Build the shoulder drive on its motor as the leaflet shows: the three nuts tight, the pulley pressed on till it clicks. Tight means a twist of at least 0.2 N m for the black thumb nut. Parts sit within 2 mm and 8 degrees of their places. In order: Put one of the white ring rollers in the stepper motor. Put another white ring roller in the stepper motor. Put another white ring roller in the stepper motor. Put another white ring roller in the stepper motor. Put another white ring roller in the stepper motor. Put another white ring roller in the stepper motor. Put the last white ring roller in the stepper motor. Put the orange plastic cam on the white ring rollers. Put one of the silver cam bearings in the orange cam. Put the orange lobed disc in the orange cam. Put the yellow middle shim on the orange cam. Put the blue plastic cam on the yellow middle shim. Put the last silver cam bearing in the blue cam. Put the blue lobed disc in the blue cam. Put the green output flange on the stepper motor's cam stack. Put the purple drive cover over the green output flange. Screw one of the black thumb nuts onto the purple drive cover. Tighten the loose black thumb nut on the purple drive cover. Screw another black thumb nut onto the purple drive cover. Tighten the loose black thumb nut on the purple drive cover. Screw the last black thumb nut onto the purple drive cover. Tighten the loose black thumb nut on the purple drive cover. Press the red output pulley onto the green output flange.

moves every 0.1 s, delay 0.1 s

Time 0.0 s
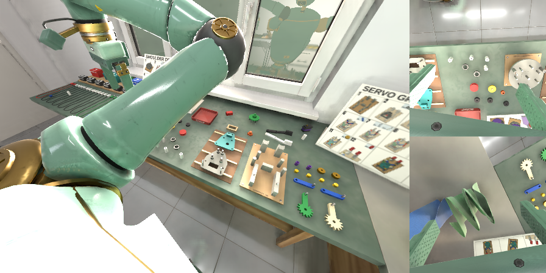C545 R639541247501600500427500568110e615514184 L443549343500600499427500569110e507517319 E543544

hold
R499499500 L498500499
L495501496498499501500
L489502492496496503500
R500500499 L481502487494494505500
L474502481492492506500e488512516
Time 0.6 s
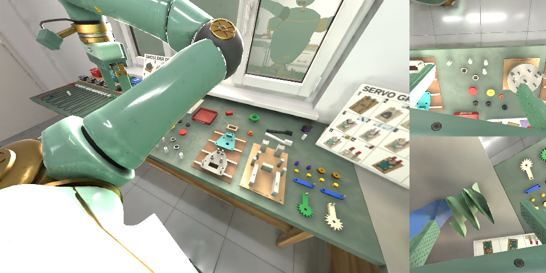C545 R639541247501600500427500568110e615514184 L440550341498600496425501567110e506517321 E543544

L470501474489490507500e484517520
L466500467486487509500e479521523
L464496460484485511500e476525524
L465490453482483512500e471526524
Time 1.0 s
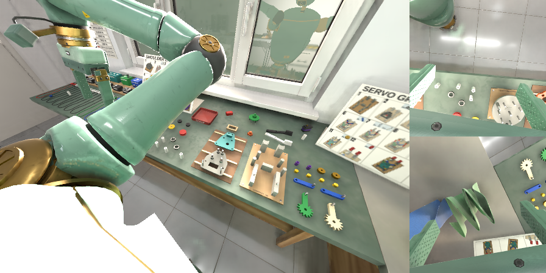C545 R639541247501600500427500568110e615514184 L425550328487596476414502551110e496527332 E543544

L469483446480480512500e465528524
L476476441478478512500e460531523
L485469439477476513500e454534521
L497462439476473514500e448534517
